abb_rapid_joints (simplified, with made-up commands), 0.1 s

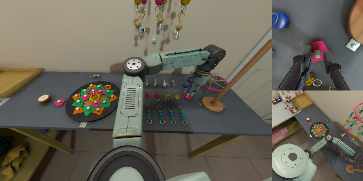R joints 9 105 85 86 -105 -95 -22, 553 -451 44, 0 0 -100, -97 -25 0, 25. Torso joints 609. Base. Head -13 45. Camera 235 -19 462, 69 -16 -70, -23 -97 0
MoveAbsJ [9.4,105.2,85.3,86.2,-104.9,-95.4,-21.7], v10, fine, tool0;
g_MoveTo 24.9;
Set_torso [608.8];
Set_base [0.0,0.0,0.0];
Set_head [-13.4,44.7];

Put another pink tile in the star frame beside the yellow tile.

MoveAbsJ [9.2,104.1,85.9,86.9,-103.9,-94.5,-22.0], v100, fine, tool0;
Set_base [0.0,0.1,0.0];
